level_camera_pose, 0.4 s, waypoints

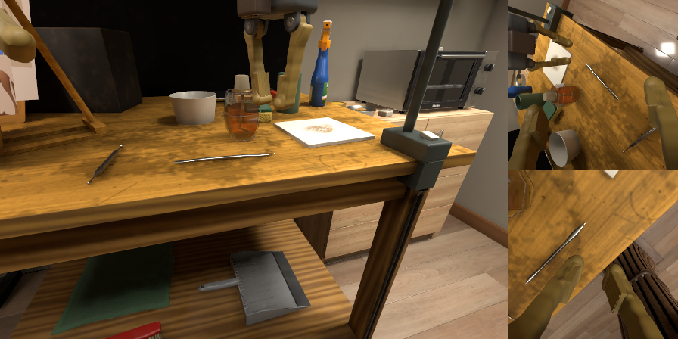R 25 51 322, 1 100 0, 69 -1 -73, 22. L -155 -40 235, 67 68 28, -28 59 -76, 100. Camera 152, 0 45 89, 100 0 0
R506513330501600500569499427022 L461490309567568528472559424100

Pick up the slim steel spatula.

R490522333500600500530500405022 L459496311573551546518550415100
